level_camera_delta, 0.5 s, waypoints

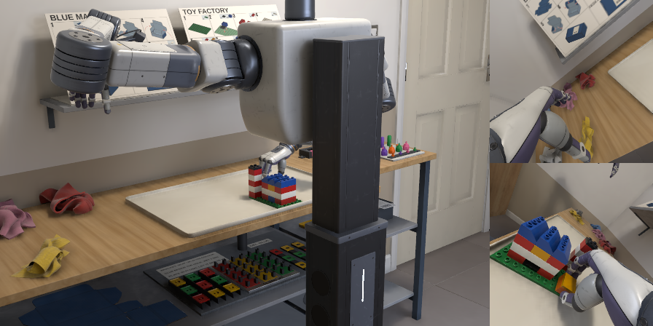R 67 622 1945, -22 96 -18, -77 -28 -57, 28, tips 16 23 125, 24 66 126, 6 67 125, -10 43 56, -22 42 51. L -375 261 1497, 0 100 0, 59 0 -81, 96, tips 15 12 123, 21 -106 124, 4 -106 125, -13 -107 122, -28 -104 102. Base. Camera 658, -1 27 96, 100 3 0

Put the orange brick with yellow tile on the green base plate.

R499503500500500500485t500514497i499493498m500495498r500500500l500500500 L500500500 B500500500
